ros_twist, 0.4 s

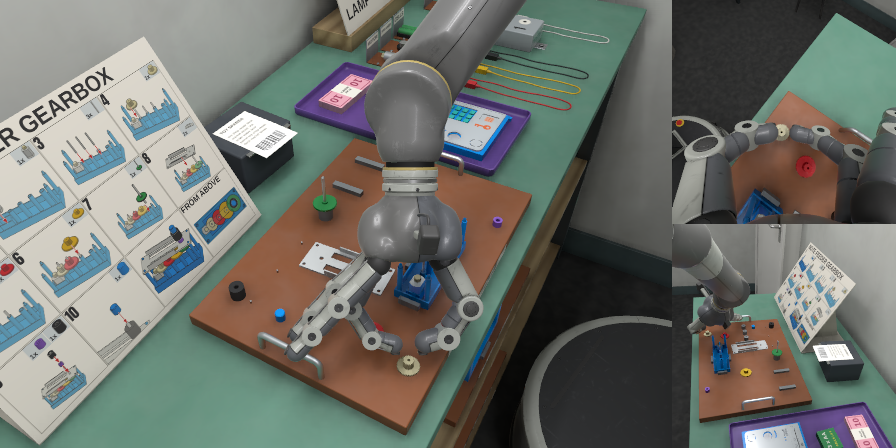R 296 545 57, -40 47 -79, 72 70 6, 13, tips 0 -19 158, 30 124 157, 0 17 160, -30 125 157. Camera 82 857 624, 51 -50 -70, -73 -68 -5

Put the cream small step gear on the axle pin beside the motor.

twist: {linear: {x: -0.002, y: 0.000, z: -0.041}, angular: {x: 0.00, y: 0.00, z: 0.00}}
gripper: {position: 0.013}
thumb: {thumb_x: 0.000, thumb_y: 0.000, thumb_z: 0.000}
index: {index_x: 0.000, index_y: 0.000, index_z: 0.000}
middle: {middle_x: 0.000, middle_y: 0.000, middle_z: 0.000}
ring: {ring_x: 0.000, ring_y: 0.000, ring_z: 0.000}
